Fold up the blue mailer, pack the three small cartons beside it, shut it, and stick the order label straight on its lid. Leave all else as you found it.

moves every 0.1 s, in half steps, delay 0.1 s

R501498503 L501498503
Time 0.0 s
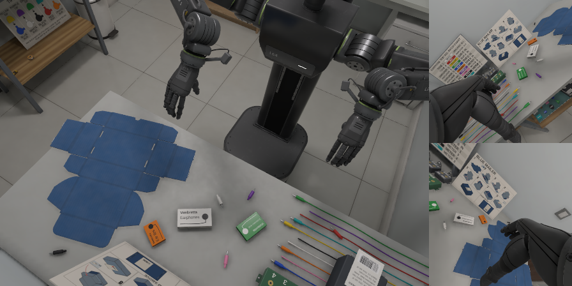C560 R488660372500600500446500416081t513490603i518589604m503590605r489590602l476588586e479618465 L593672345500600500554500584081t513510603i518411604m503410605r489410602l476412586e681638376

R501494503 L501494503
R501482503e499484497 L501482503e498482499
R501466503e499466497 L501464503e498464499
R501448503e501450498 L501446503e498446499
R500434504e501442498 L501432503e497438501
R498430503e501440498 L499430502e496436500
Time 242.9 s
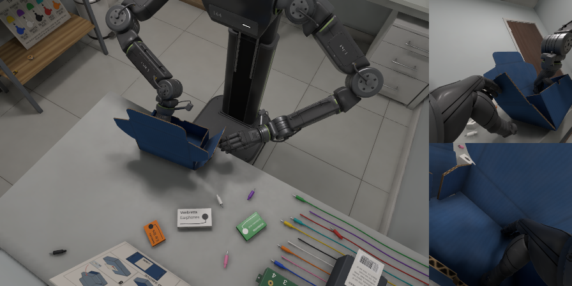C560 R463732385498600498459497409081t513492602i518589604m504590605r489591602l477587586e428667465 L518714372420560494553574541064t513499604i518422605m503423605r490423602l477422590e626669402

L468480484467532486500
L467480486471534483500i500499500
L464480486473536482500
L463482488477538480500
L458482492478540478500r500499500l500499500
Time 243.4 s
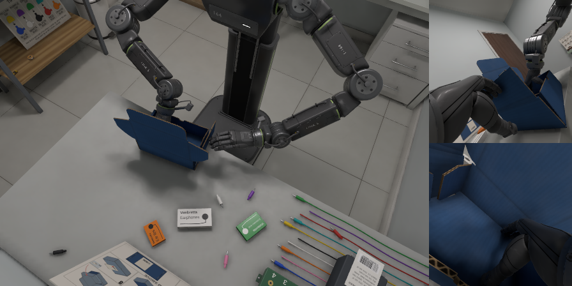C560 R463732385498600498459497409081t513492602i518589604m504590605r489591602l477587586e428667465 L511710369426567499567573512064t513499604i518422605m503423605r490423602l477422590e620663393

L451484502480540475500
Rm502481502 L449486508483534477500
L464492507489522482500i501500500
hold
L492498502
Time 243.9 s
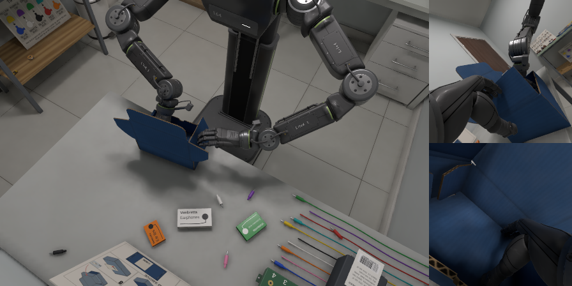C560 R463732385498600498460497409081t513492602i518589604m503589605r489591602l477587586e428667465 L504708370436577506576564490063t513499604i518423605m503423605r490422602l477422590e610656385

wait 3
Li500498500
Rm503482502
Li500497500
hold
Li501497500
Li501497500
hold
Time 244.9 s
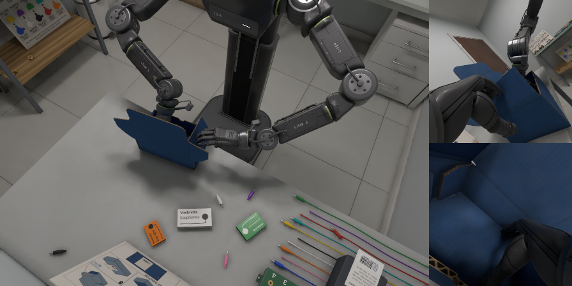C560 R463732385498600498460497409081t513492602i518589604m503590605r489591602l477587586e428667465 L504708370437577506576564490063t513499604i518423606m503423605r490422602l477422590e610655384

Li501497500
hold
hold
Li500497499
hold
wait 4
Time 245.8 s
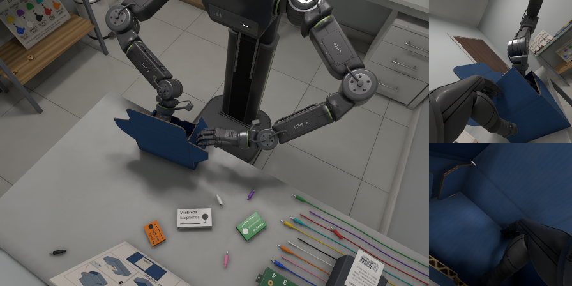C560 R463732385498600498460497409081t513492602i518589604m503590605r489591602l477587586e428667465 L504708370437577506576564490064t513499604i518422605m503423605r490422602l477422590e610655384

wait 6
Rt501502501m504482502
L496500502498502499500t500498500i500501500m500502500r500502500l500501500
L480506507495506493500t500495500i500502500
Rm503483502 L459512511489512487500t500490500i500505500m500503500
Rt501502500 L450522515480512479500t499500500i500502500m500501500
L450530515470510476500t500501500i500503500m500501500r500502500l499499500
L459534511465506473500
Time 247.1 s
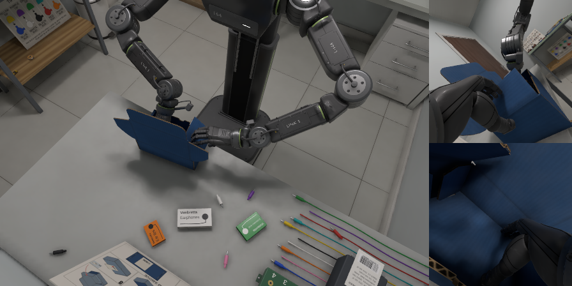C560 R463732385498600498459497409081t513492602i518589604m504589605r489591602l477587586e428667465 L497711372444583503581555480057t512495604i517426605m503425605r490424602l477425592e603653381

L467536509462504474500t500499500i501502500m500502500l499500500
L476534505460502473500t500499500r500502500
L482532503459500474500t500498500i500503500m500502500r500502500l500502500
L487530502458498473500t500497500r500503500
L491528499460496473500t500492500i500505500m500502500
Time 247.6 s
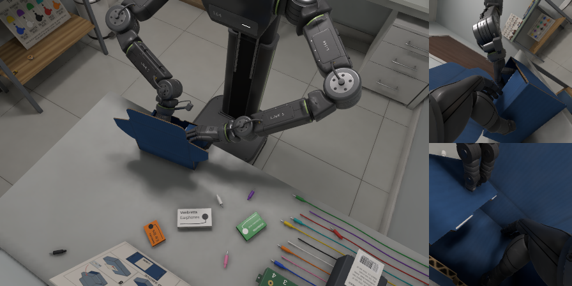C560 R463732385498600498460497409081t513492602i518589604m504590605r489591602l477587586e428667465 L493718373459589480588533467053t513493604i517429605m503427605r490427602l477427592e593647376

L494522499471496479500t500489499i500506500m500503500r500507500l500503500
Lt500501500i500500501m500501500r500501500l501500500
Lt500502500l500499500
Li500498500
L501504498498500499500
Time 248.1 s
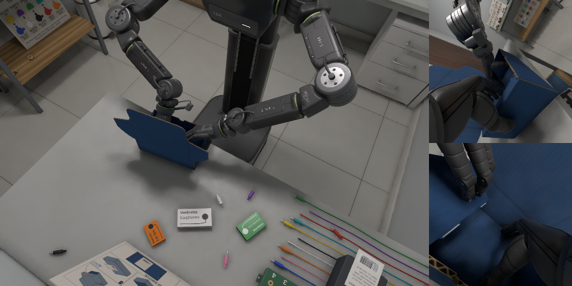C560 R463732385498600498460497409081t513492602i518589604m504590605r489591602l477587586e428667465 L492720372468589468591521465051t512492604i517429606m503429605r490429602l477427592e587642375

hold
L500502500
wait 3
Li501501500
hold
Li501502500
Rm502483503 Li500502501
hold
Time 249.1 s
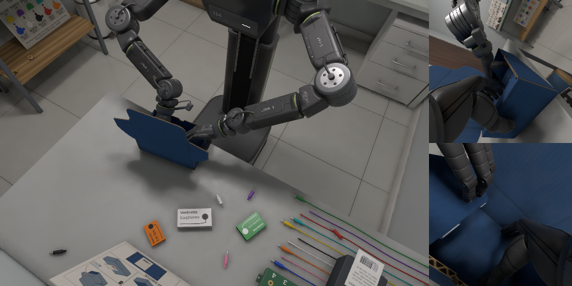C560 R463732385498600498460497409081t513492602i518589604m504590605r489591602l477587586e428667465 L492721372468589468591521465051t512492604i518429605m503429605r490429602l477426592e587642375

hold
hold
hold
hold
Rm502482502
hold
hold
hold
Li501501499
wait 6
L500508500491498495500t500497500m500503500r500502500l500503500
L501516498483496490500t500494500i500504500m500501500r500506500l500507500
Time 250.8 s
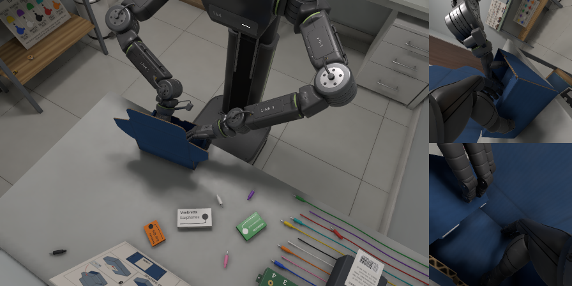C560 R463732385498600498460497408081t513492602i518589604m503590605r489591602l477587586e428667465 L492721372468589468591520465051t512492604i518429605m503429605r490429602l477427592e587642375

L502526497474494485500t500491499i500506500m500502500
L504532493471494486500m500501500r500505500l500504500
L508534491472496489500t501493499i500505500m500502500r500503500l500503500
L509532489475498491500t501494500i500505500m500503500r500503500
L510524490483500493500t501495500i500506500m500503500l500503500
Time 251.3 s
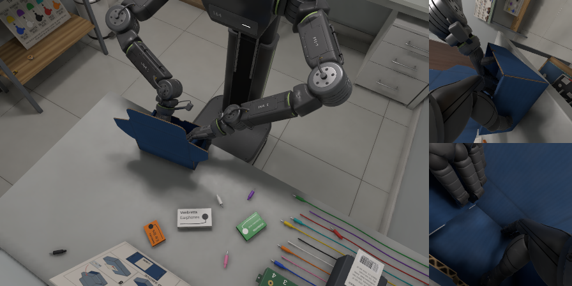C560 R463732385498600498460497408081t513492602i518589604m503590605r489591602l477587586e428667465 L493725371476584452594507465039t512484604i518433605m503432605r490436602l477435592e582642374

L511514493t500495500m500503500r500503500l500503500
L510508494495502497500t500495500i500505500m500503500r500503500l500503500
L510504494t500494499i500506500m500504500r500503500l500503500
Lt501494499i500507500m500504500r500503500l500503500
L505498496t501493498i500508499m500504499r500503500l500503500
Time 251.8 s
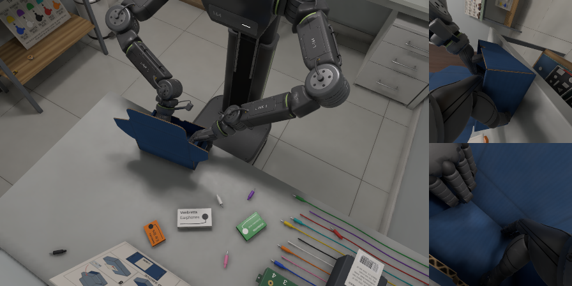C560 R463732385498600498460497408081t513492602i518589604m503590605r489591602l477587586e428667465 L495728369477582447593503464027t513476603i518437605m503437605r490440602l477439592e582643374

Lt500493498i499510498m500504499r500503500l500503500
L502496497t500493498i499511498m500504499r500503500
L502494497t500492498i499511498r500503499
L501494498t500491498i500511498m500503500r500503499l500502500
L501494498t500489497i500512498m500504500
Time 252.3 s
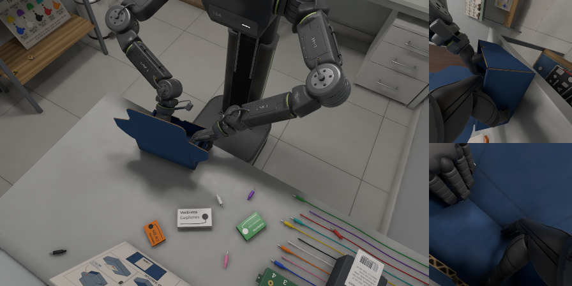C560 R463732385498600498460497408081t513492602i518589604m504590605r489591602l477587586e428667465 L495727369477582448593503464021t514473603i518439605m503440604r490443602l477442592e582642374

Lt500488496i499513497
Rm502483503 Lt500486495i499514497m500505499l500502500
Lt500484494i499515496m500506498
Lt501483494i499516496r500503499
Lt501482493m500507498
Lt501481492i499517495l501501500
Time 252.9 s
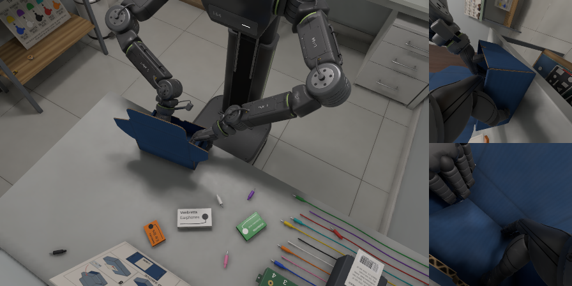C560 R463732385498600498460497408081t513492602i518589604m504590605r489591602l477587586e428667465 L495727369478582448593503464019t514472603i518440605m503441605r490444602l476445592e582642374

Lt501480491i500518495
L501496498t501479491m501507498
Lt501478491i499519495m501508498l500501500
Lt501477490r500503499
Rm502483502 Lt501475488i498519494m500508497l500502500
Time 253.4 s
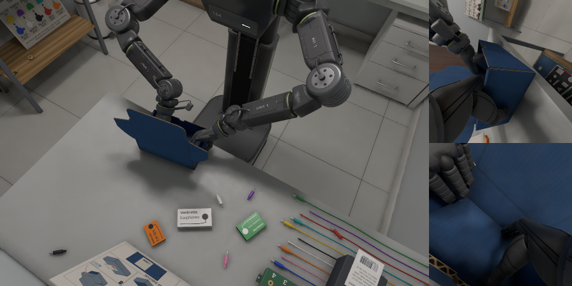C560 R463732385498600498460497408081t513492602i518589604m503590605r489591602l477587586e428667465 L496727369478582447593503464015t514471603i518443605m504443605r489445601l477446592e583642374

Lt501474488i499518494m500508498r500503500
Lt501474487l500502500
Lt502474486i500515494m500506498l500502500
Lt501474486i500512496m500505498r500503500l500503500
hold
hold
